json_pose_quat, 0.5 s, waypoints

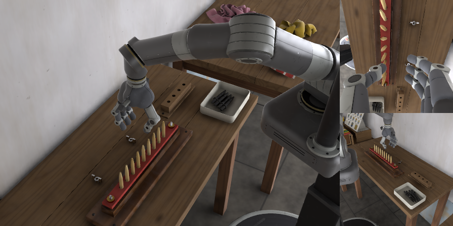R 456 417 1012, 3 2 -100, 92 38 3, 52, tips 0 -38 176, 30 36 178, 0 37 178, -30 36 178. Base. Camera -414 982 1965, 58 -47 -66, -62 -78 1
{"arm": {"position": [0.456, 0.417, 1.012], "rotation": [0.007, 0.555, 0.832, 0.015], "gripper": 0.052, "thumb": [0.000, -0.038, 0.176], "index": [0.030, 0.036, 0.178], "middle": [0.000, 0.037, 0.178], "ring": [-0.030, 0.036, 0.178]}, "base": [0.000, 0.000, 0.000]}

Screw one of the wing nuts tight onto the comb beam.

{"arm": {"position": [0.551, 0.385, 0.976], "rotation": [0.007, 0.551, 0.834, 0.015]}}
